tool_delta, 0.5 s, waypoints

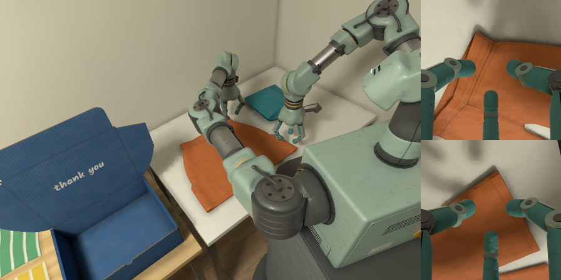R 219 712 696, 0 100 0, -41 0 -91, 39, tips 0 -28 147, 24 14 146, -24 14 146. L 3 712 866, 0 100 0, 99 0 11, 39, tips 0 28 146, 24 -14 146, -24 -13 146. Base. Camera 785, -8 71 70, 99 11 0

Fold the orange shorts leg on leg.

R494501554501499499501t500500500i501500500m499500500 L505501557500500501501t500500500i500500500m500500500 B500500500
